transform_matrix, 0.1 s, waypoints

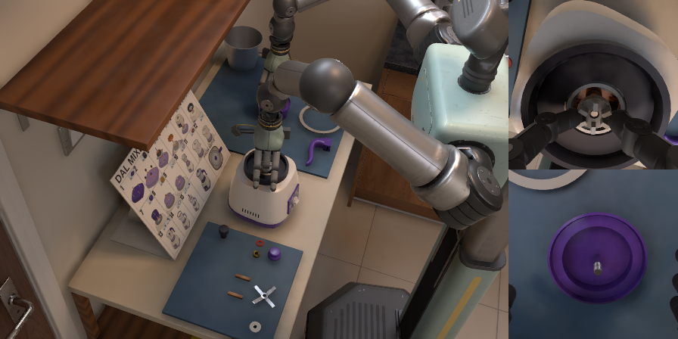R 486 -455 112, 0 0 -100, 39 92 0, 126, tips 0 -74 145, 23 73 147, 0 73 147, -23 73 147. L 477 -59 175, 0 -1 -100, 6 -100 1, 21, tips 0 21 145, 23 -78 145, 0 -17 145, -23 -85 143. Base. Camera 427 989 1291, 5 -67 -74, -99 -13 5
right matrix: -0.921 0.390 -0.004 0.486 0.390 0.921 0.003 -0.455 0.005 0.001 -1.000 0.112; gripper: 0.126; thumb: 0.000 -0.074 0.145; index: 0.023 0.073 0.147; middle: 0.000 0.073 0.147; ring: -0.023 0.073 0.147
left matrix: 0.998 0.056 -0.001 0.477 0.056 -0.998 -0.006 -0.059 -0.002 0.006 -1.000 0.175; gripper: 0.021; thumb: 0.000 0.021 0.145; index: 0.023 -0.078 0.145; middle: 0.000 -0.017 0.145; ring: -0.023 -0.085 0.143
base: 0.000 0.000 0.000

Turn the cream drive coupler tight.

right thumb: 0.000 -0.075 0.145
left matrix: 0.967 0.253 -0.001 0.477 0.253 -0.967 -0.005 -0.059 -0.002 0.004 -1.000 0.175; gripper: 0.026; thumb: 0.000 0.024 0.145; index: 0.023 -0.082 0.143; middle: 0.000 -0.021 0.146; ring: -0.023 -0.088 0.142
base: 0.000 0.000 0.001
